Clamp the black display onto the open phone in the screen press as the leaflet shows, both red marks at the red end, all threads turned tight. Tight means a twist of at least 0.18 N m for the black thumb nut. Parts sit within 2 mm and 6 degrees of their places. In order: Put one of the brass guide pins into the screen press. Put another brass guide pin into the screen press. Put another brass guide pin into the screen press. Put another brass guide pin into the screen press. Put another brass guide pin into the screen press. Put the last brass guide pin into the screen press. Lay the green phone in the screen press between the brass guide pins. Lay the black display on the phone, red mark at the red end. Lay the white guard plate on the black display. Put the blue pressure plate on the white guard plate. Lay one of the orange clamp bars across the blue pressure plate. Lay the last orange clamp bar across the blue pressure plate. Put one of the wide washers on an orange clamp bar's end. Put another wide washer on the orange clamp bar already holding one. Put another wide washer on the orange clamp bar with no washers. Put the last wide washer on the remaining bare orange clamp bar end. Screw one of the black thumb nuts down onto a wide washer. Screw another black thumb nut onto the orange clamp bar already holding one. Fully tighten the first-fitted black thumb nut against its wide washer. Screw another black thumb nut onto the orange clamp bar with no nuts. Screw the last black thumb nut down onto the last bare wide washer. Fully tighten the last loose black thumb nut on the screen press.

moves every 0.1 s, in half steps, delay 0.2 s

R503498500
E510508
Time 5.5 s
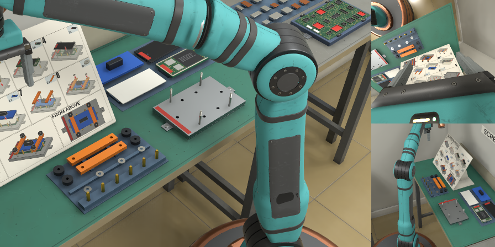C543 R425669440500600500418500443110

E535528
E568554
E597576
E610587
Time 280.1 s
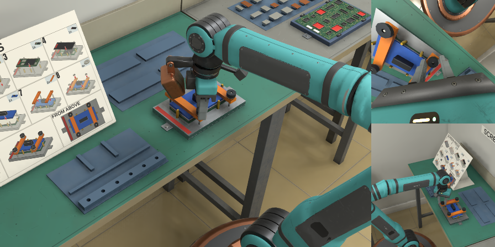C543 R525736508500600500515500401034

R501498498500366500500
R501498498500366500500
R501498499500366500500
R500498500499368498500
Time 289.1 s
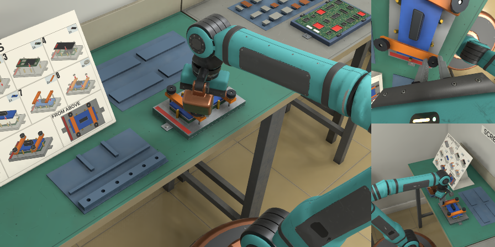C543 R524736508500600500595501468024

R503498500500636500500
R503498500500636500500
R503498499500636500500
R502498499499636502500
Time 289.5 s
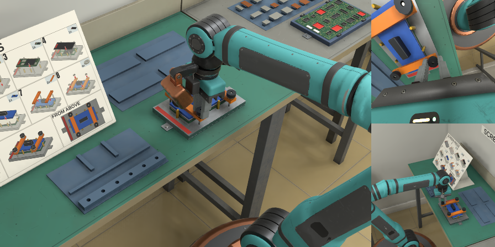C543 R524736508500600501545501411024

R502498498500636502500
R504498498500634500500
R504498499500634500500
R503498498500634500500
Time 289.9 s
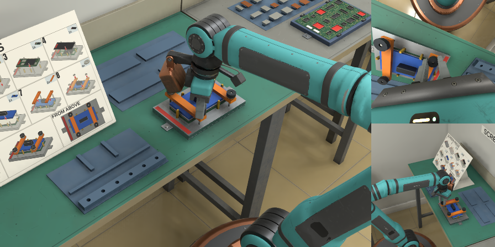C543 R524736508500600500468500405024

R503498497500636500500
R502498497499636502500
R504498497499636502500
R503498497500636500500
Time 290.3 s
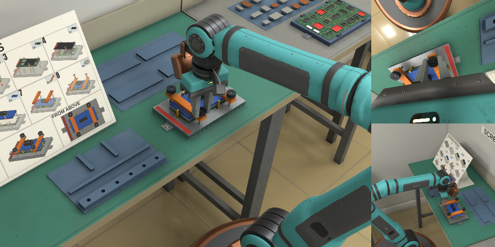C543 R524736508500600501411500455024

R502498498498636500500
R502498498498636500500
R501498497498636501500
R501498497500634500500
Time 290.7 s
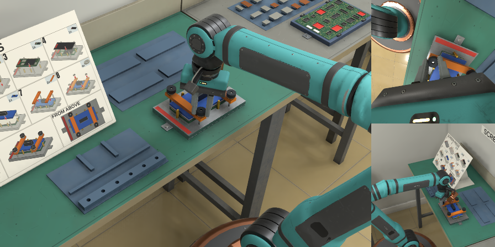C543 R524736508500600501405499531024

R502498499500634500500
R501498498500634500500
R501498498498634499500
R501498498498634499500
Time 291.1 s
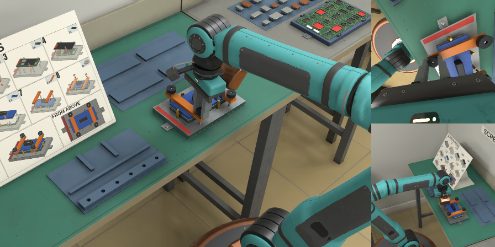C543 R524736508500600500456499590024

R502498498498626500500
R502498498500590500500
R501498497500548500500
hold
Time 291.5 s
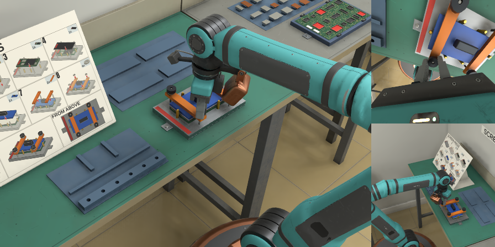C543 R524736508500600500531500595024

hold
R502498499
hold
R502498499498476501510
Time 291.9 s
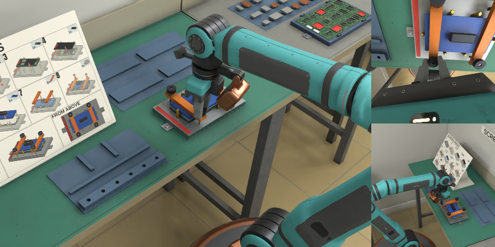C543 R524736508500600500551500586024

R502498499500434500500
R502498499500396500500
R500498500500374500500
R500498500500368500500
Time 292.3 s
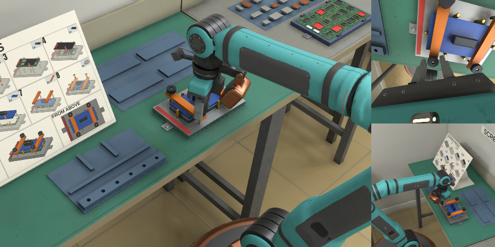C543 R525736508500600500532500595034

R500498500500366500500
R500498498500366500500
R501500498500366500500
R501500498500366500500
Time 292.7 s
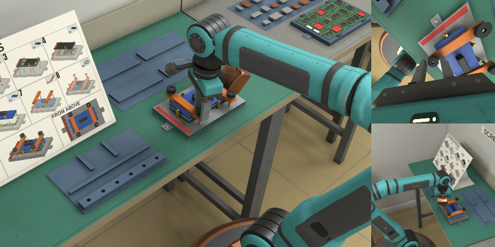C543 R525736508500600500457500590034

R500500500501366501500
R500498500501368502500
R500498500500368500500
R500498498500366500500
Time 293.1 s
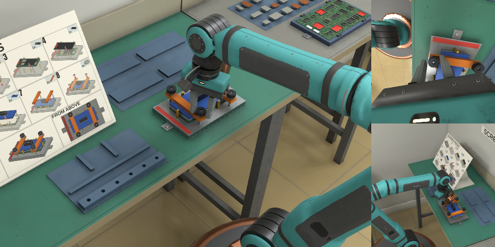C543 R525736508500600500406500533034

R500498498500366500500
R500498498500366500500
R500498500500366500500
R500498500500366500500
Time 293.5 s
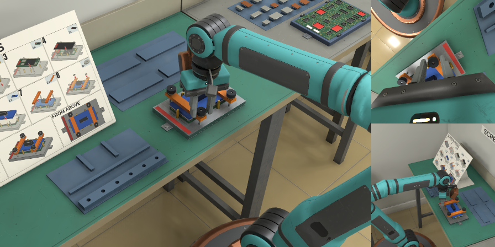C543 R524736508500600500410500457034

R500498500500366500500
R502500499500366500500
R502500499500366500500
R502500500500366500500
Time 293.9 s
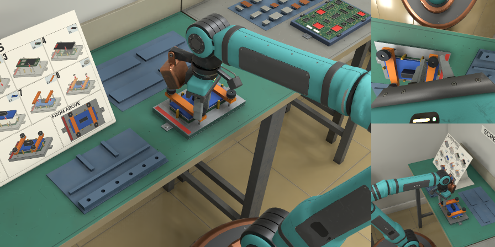C543 R524736508500600500467500406034

R500498500500368500500
R500498500500368500500
R500498500498366499500
R501498498498366499500
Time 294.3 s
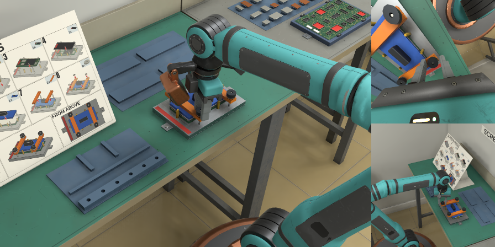C543 R525736508500600501543501410034

R500498500500366500500
R499498498500366500500
R499500498500366500500
R500500498500390500500
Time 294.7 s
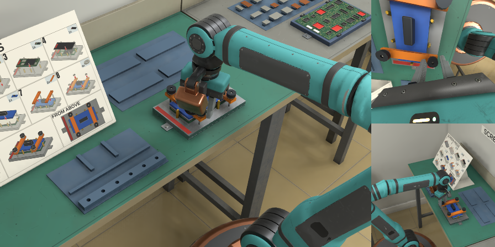C543 R525736508500600500594500467034

R500500500500432500500
R502498500
hold
R500498498500498500483
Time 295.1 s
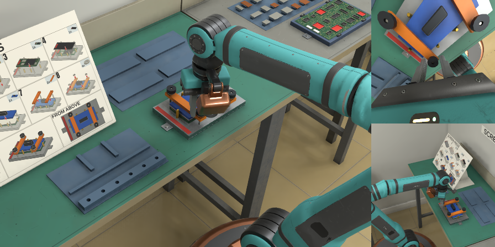C543 R524736508499600500597500524034

hold
hold
hold
R502498501500524500500
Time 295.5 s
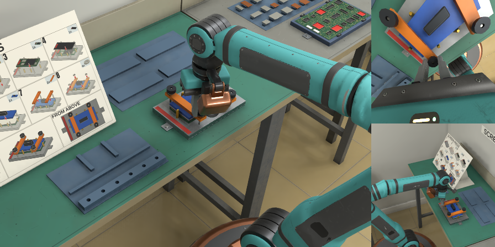C543 R524736508499600500597500526024

R502498501500568500492
R502498500500606500500
R502498500500630500500
R502498500500636500500
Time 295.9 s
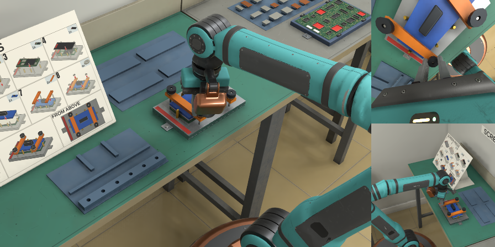C543 R524736508500600500600500505023

R502498500500638500500
R502498499500638500500
R502498499500640500500
R503498500500640500500
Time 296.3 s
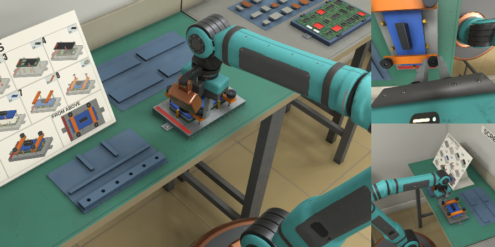C543 R524736508500600500574500433023

R503498499499640502500
R503498499499638502500
R502498498500638500500
R504498498500640500500
